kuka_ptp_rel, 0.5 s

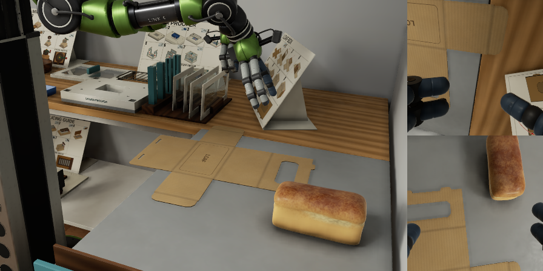R joints -13 32 69 30 -72 88, 744 -36 256, 47 -9 -88, 3 -99 11, 116, tips 0 -67 145, 12 66 147, -12 66 147. L joints 7 8 100 -29 -94 -95, 549 306 207, 21 -17 -96, -4 98 -18, 46, tips 0 32 129, 12 -31 130, -12 -31 130. Torso joints 839. Base. Camera 961 -943 548, -35 85 -40, 92 39 2

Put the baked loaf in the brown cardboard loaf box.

R: PTP_REL {A1 0.15, A2 0.19, A3 -0.43, A4 0.17, A5 0.10, A6 -0.23}
R: GRIP(115.9)
L: PTP_REL {A1 -0.18, A2 0.19, A3 -0.28, A4 -0.10, A5 -0.04, A6 0.16}
L: GRIP(46.7)
SET_base({forward 69.8, left -53.1, turn_left 0.84})
